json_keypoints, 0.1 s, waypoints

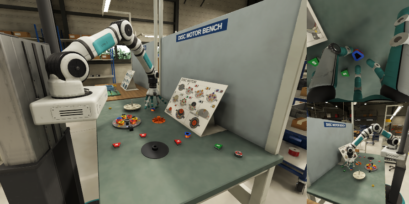R 473 451 40, -3 -6 -100, -56 83 -4, 50, tips 0 -33 147, 113 -37 129, 20 27 147, -19 27 147, -113 -37 129. Base. Camera 280 -595 389, 18 94 -28, 98 -19 -1
{"arm": {"points": [476.5, 458.7, 159.8, 492.9, 422.3, 41.3, 453.9, 480.4, 38.8], "thumb": [0.0, -33.1, 146.7], "index": [113.0, -36.6, 128.9], "middle": [19.6, 26.6, 146.6], "ring": [-19.3, 26.6, 146.6], "little": [-113.2, -37.0, 128.7]}, "base": [0.0, 0.0, 0.000]}

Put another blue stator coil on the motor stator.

{"arm": {"points": [476.6, 458.2, 140.6, 490.6, 427.5, 21.8, 457.4, 475.5, 19.8], "thumb": [0.0, -26.1, 146.7], "index": [113.1, -37.1, 128.9], "middle": [15.6, 20.6, 146.6], "ring": [-15.3, 20.6, 146.6], "little": [-113.1, -36.7, 129.5]}, "base": [-0.1, -0.2, 0.000]}
